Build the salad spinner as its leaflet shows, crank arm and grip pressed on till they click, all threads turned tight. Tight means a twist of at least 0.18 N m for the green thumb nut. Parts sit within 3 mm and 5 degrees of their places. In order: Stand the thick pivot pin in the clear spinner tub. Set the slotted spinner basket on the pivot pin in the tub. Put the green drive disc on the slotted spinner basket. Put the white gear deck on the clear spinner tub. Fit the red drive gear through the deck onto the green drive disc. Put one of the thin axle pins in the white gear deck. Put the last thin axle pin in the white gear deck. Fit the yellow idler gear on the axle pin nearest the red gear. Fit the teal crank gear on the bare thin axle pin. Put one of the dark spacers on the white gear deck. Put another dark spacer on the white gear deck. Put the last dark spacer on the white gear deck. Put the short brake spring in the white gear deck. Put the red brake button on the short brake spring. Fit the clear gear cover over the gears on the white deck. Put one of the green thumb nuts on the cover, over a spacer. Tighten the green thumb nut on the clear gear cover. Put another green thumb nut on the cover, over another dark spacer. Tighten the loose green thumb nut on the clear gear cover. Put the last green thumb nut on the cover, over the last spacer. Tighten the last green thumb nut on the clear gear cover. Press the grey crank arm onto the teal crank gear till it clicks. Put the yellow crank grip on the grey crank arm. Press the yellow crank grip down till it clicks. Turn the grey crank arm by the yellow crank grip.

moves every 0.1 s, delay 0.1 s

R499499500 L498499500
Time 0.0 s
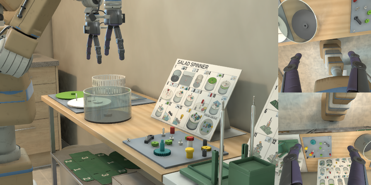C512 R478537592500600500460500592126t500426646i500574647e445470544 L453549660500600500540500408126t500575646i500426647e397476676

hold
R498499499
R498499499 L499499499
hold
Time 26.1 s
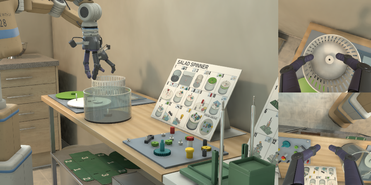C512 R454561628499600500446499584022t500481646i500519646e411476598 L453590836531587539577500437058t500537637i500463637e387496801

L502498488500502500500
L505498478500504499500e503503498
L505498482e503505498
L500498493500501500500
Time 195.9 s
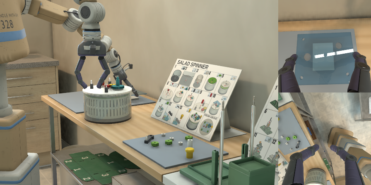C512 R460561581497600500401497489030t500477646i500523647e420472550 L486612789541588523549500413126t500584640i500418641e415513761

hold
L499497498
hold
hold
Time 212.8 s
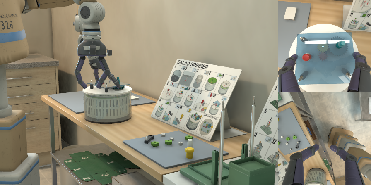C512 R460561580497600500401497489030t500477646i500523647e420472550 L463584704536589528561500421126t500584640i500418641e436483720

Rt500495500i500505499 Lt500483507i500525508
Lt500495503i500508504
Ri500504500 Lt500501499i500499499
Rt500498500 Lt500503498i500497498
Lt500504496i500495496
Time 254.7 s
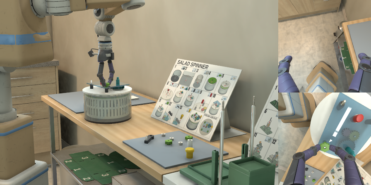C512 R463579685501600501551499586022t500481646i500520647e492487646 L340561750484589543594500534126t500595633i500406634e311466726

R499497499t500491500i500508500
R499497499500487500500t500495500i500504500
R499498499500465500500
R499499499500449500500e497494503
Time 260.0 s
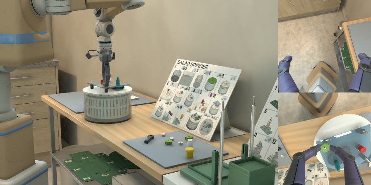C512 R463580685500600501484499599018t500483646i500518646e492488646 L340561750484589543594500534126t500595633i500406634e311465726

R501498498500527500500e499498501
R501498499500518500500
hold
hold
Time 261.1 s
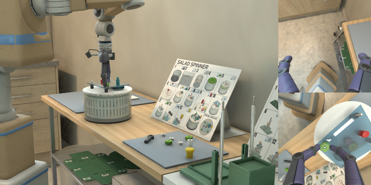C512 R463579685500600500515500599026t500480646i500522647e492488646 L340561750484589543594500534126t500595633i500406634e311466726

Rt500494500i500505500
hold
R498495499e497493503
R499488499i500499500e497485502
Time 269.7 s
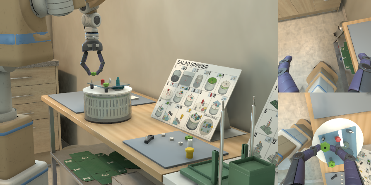C512 R445573707500600500592500538019t500483646i500519646e470477666 L340561750484589543594500534126t500595633i500406634e311465726

Rt500508497i500487495
Rt500507498i500489497
R500498499501500500500
R500499499
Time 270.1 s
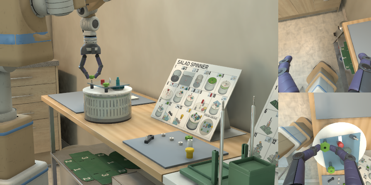C512 R444575707500600500591500541020t500483646i500519646e469478666 L340561750484589543594500534126t500595633i500406634e311465726

R500502499499500501500i500489496
R500505498
R500506498499500501500
R500507498
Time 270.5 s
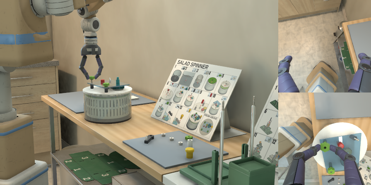C512 R444576708499600499591501541020t500482646i500519646e469480667 L340561750484589543594500534126t500595633i500406634e311465726

hold
hold
hold
hold
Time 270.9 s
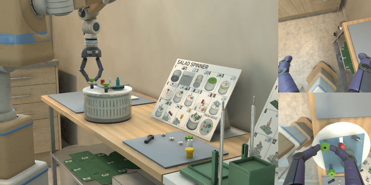C512 R444578707498600499591502541020t500482646i500519646e469481667 L340561750484589543594500534126t500595633i500406634e311465726

R500499498
R501499498
hold
hold
R500499498500524500500
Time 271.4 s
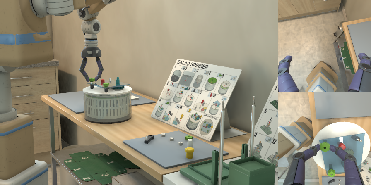C512 R445578707498600499591502541020t500482646i500519646e469481667 L340561750484589543594500534126t500595633i500406634e311465726

R500499499500548500500
R501499499500558500500t500508497
R501499499500558500500t500510496i500487496
R501499498500560500500t500512495i500486495
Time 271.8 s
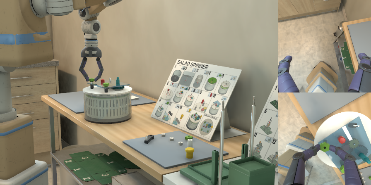C512 R445578707498600500597502478020t500482646i500518646e472485666 L340561750484589543594500534126t500595633i500406634e311465726

R501499499500560500500t500514494i500484494e500505500
R501499499500561500500t500515494i500482493
R502499498500559500500t500517493i500480492e500501500
R502499498500558500500e498500501
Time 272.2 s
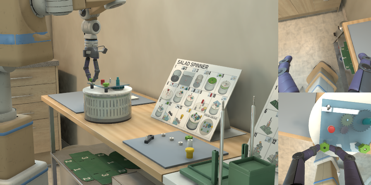C512 R444578708498600502546502411019t500482646i500518646e473487665 L339561750485589543594500534126t500595633i500406634e311465726

R502499498500560500500t500516494e499498501
R502499498500559500500t500516493e499497501
R503499497500560500500e496498502
R503498498500559500500e497498502
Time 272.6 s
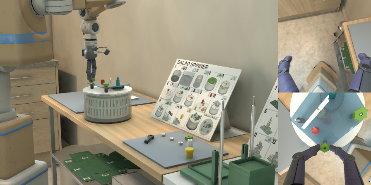C512 R444579708500600503463502407019t500482646i500518646e473486665 L339561750485589543594500534126t500595633i500406634e311465726

R503499497500560500500
R502499497500560500500e495498503
R502499497500559500500
R502498497500559500500e495498503
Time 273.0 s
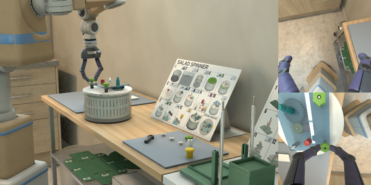C512 R445579708501600502405502468019t500483645i500519646e472486666 L340561750484589543594500534126t500595633i500406634e311465726

R502499496499559501500e495497503
R501498497500559500500e495498503
R501498497500560500500t500513495i500478491e494498503
R501499497500559500500
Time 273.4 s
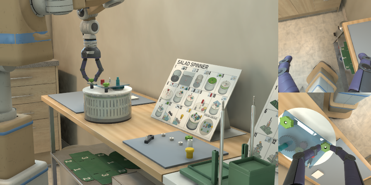C512 R445579707502600501414502551019t500484645i500519646e470485667 L340561750484589543594500534126t500595633i500406634e311466726

R500498497500559500500e497501502
R500498498500561500500e498500502
R500498498500560500500e497500502
R500499498500559501500
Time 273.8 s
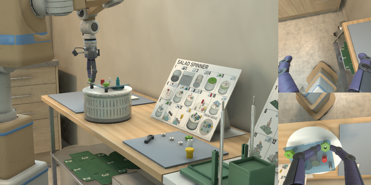C512 R445579707502600499483501598019t500484646i500519646e470485667 L340561750484589543594500534126t500595633i500406634e311465726

R500499498500555501500t500510496i500483493e499506500
R501498499500537500500t500504499i500494499
R501497499t500499500i500501500
R501497499500502500500t500497499i500504500
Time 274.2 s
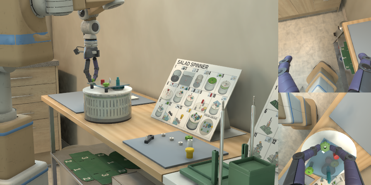C512 R445579707500600498543502590020t500482646i500519646e471487667 L340561750484589543594500534126t500595633i500406634e311466726

R501497499t500496499i500505500
Rt500492500i500508500
R499497498500496500500t500492500i500504500
R499498498500476500500t500496500
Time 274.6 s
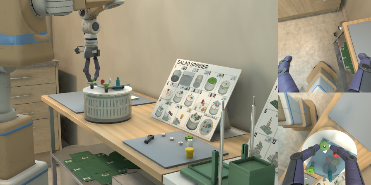C512 R445578707500600498544502590033t500476646i500525647e471486667 L340561750484589543594500534126t500595633i500406634e311466726

R499498499500453500500t500499500
R499498499500442500500
R499499498500439500500
R499499498500440500500e494487502
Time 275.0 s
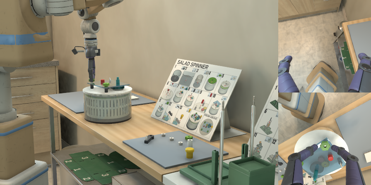C512 R445578707501600498480502598036t500473646i500526646e470483667 L340561750484589543594500534126t500595633i500406634e311466726

R499499498500440500500
R500498499501440499500
R500498499501439500500
R500498499500441500500
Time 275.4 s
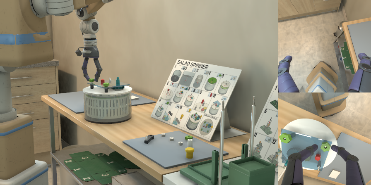C512 R445578707502600501412502547036t500473646i500526646e468478667 L340561750484589543594500534126t500595633i500406634e311466726

R499499498500440499500
R499499498500440499500e500500500
R500498499500439500500
R500499498500440500500e503503499
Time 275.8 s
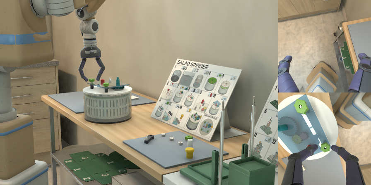C512 R445578707501600502407502464036t500473646i500526646e468476667 L340561750484589543594500534126t500595633i500406634e311466726

R500499498500439500500e503504499
R500499498500440500500
R500498499500440499500e501502500
R499498499501440499500
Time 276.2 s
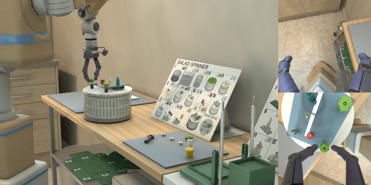C512 R445578707499600502468502405036t500473646i500526646e469477666 L340561750484589543594500534126t500595633i500406634e311465726

R500499499500439500500e501502500
R500499499500440500500e500504501
R500499499500440500500
R500499499501439500500e497501502
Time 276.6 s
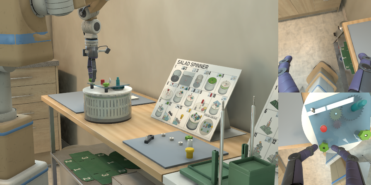C512 R445578707498600501551502414036t500473646i500526646e469477666 L340561750484589543594500534126t500595633i500406634e311465726

R499498499501439500500e498504502
R499498498500440499500
R500499499500443499500e496502503
R500499499500463500500
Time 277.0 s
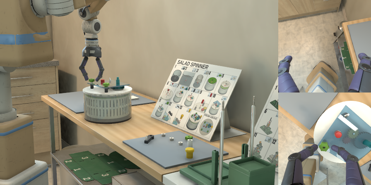C512 R445578707498600499599501485036t500473646i500526646e468477667 L340561750484589543594500534126t500595633i500406634e311465726

hold
R500498498500498500500
hold
Rt500504500i500495500
R499499499
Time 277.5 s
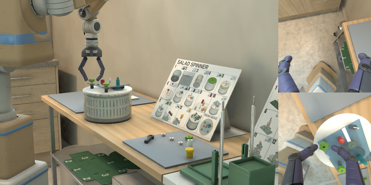C512 R445578707498600499600502506036t500473646i500526646e468477667 L340561750484589543594500534126t500595633i500406634e311465726

R498500499500501500500t500504500
R498500499500502500500t500504500i500495500
R499500499500506500500t500504500i500495500
R500499498500526500500t500504500
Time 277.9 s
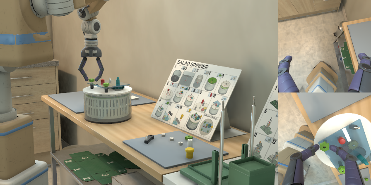C512 R445578707498600499600502504025t500479646i500520646e468478667 L340561750484589543594500534126t500595633i500406634e311465726

R500499498500547500500t500504500i500501500
R499499498500558500500t500503499i500496498
R500499498500558500500t500508497i500487495
R500499498500559500500t500513494i500478491
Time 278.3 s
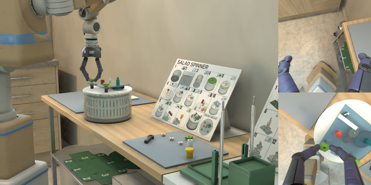C512 R444578707498600500581502442022t500481646i500519646e471482666 L340561750484589543594500534126t500595633i500406634e311465726

R500499498500559500500t500514494i500478491
R500499499500560500500t500514494
R500498499500561500500e499507501
R500498498500559500500e499502501
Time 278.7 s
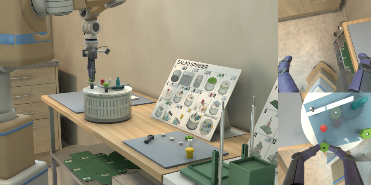C512 R444578707499600502510502400018t500482645i500516645e473487665 L340561750484589543594500534126t500595633i500406634e311465726

R500499498500560500500e497498502
R500499498500559500500
R500498498500560500500e495497503
R500498498500559500500e496497503
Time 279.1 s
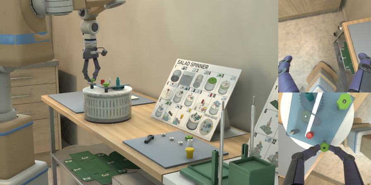C512 R444578707500600502430502429018t500482645i500516645e472486666 L340561750484589543594500534126t500595633i500406634e311466726

R500498498500559500500e496500503
R501499498500561500500e496499503
R501499498500559500500e495500503
R501498498500560500500e495498503
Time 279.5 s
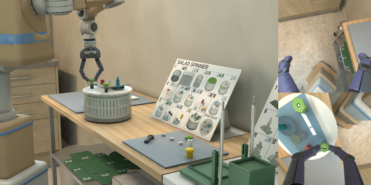C512 R444578707502600501400502506018t500482645i500517646e471486667 L340561750484589543594500534126t500595633i500406634e311465726

R501498498500560501500e494500503
R501498498500560501500e497499502
R500499498500560500500e495499503
R500499498500559500500
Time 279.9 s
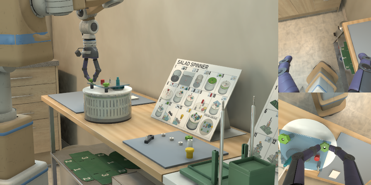C512 R444578707502600499441501581018t500482645i500517646e470485667 L340561750484589543594500534126t500595633i500406634e311465726

R500499498500558500500e499501501
R501498498500560501500
R501498498500557500500t500510496i500485494e501504500
R500498498500536500500t500504499i500495499
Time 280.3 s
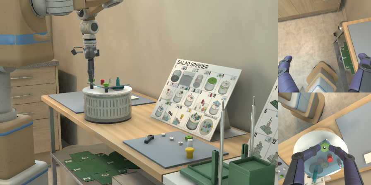C512 R444578707500600498521502598018t500482645i500517646e470487667 L340561750484589543594500534126t500595633i500406634e311466726

R500498498500515500500t500499500i500501500
Rt500497500i500503500
R500498499t500495500i500505500
R500498499t500493500i500507500
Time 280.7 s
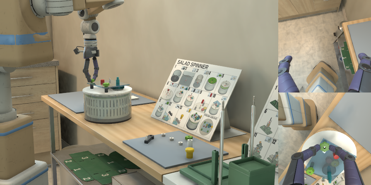C512 R445578707500600498542502591023t500480645i500519646e470487667 L340561750484589543594500534126t500595633i500406634e311466726

Ri500507500
Ri500504500
hold
Rt500500501
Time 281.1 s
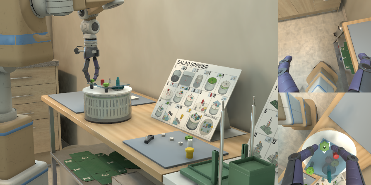C512 R445578707500600498542502591036t500473646i500526646e470487667 L340561750484589543594500534126t500595633i500406634e311466726

R499498498
R500497498
R500497499500496500500
R500498499500477500500
R499499499500455500500
R499498498500444500500e493488503
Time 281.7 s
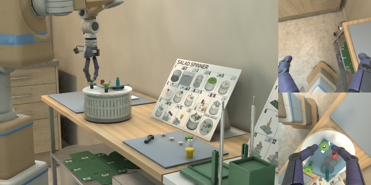C512 R445578707500600498530502595036t500474646i500526646e470486667 L340561750484589543594500534126t500595633i500406634e311466726

R499498498500442499500
R499498498500443500500
R499499498500442500500
R500499499500442500500e495489501
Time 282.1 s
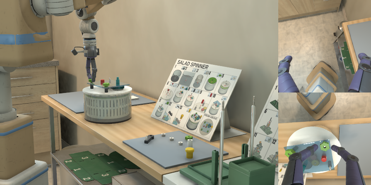C512 R444578707502600499442502581036t500474646i500526646e468480668 L340561750484589543594500534126t500595633i500406634e311466726

R500499499500442500500
R500499498500442500500
R500499498501442500500e499498500
R500498499501442500500e502501499
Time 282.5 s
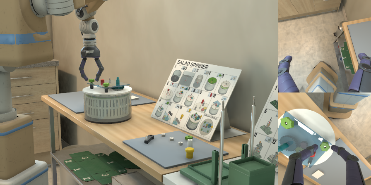C512 R445578707502600501401502512036t500474646i500526646e467476667 L340561750484589543594500534126t500595633i500406634e311466726

R500498499500441500500
R500498498500443499500e501502500
R500499499500442499500e502505500
R500499498500442500500
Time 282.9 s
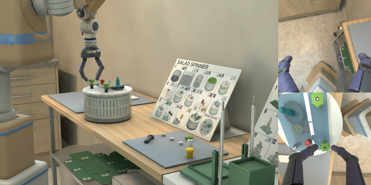C512 R445578707501600502425502434036t500474646i500526646e468477667 L340561750484589543594500534126t500595633i500406634e311465726

R500499498500442500500e502502499
R499498499501442500500
R499499499500443500500e501502500
R500498499500443499500
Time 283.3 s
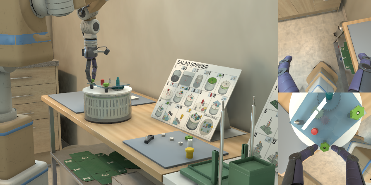C512 R445578707499600502499502400036t500474646i500526646e469476666 L340561750484589543594500534126t500595633i500406634e311465726

R500499499500446499500e500503501
R500498499500464500500
R500499498
hold
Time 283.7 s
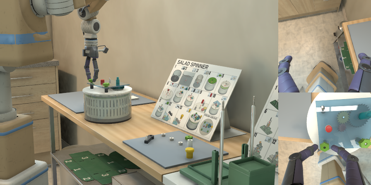C512 R445578707498600501558502418036t500474646i500526646e469477666 L340561750484589543594500534126t500595633i500406634e311465726

hold
R499500498501500500500t500506500i500496501
R498502498
Rt500506500i500496501
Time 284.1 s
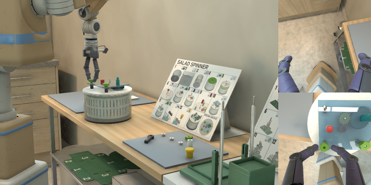C512 R444578707498600502558502418029t500478646i500524647e469477666 L340561750484589543594500534126t500595633i500406634e311465726

R499500499500505500500t500506500i500494500
R500499499500525500500t500506500i500494500
R500499498500545500500t500501500i500494500
R500499498500555500500t500504498i500494498
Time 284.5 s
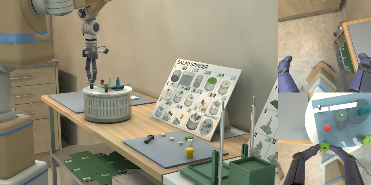C512 R444579707499600502527502404022t500481647i500520648e470479666 L340561750484589543594500534126t500595633i500406634e311465726

R500499498500556500500t500510495i500486494
R500499499500558500500t500517493i500479491
R500499498500557501500t500518493i500478490
R500498498500558501500e500508501
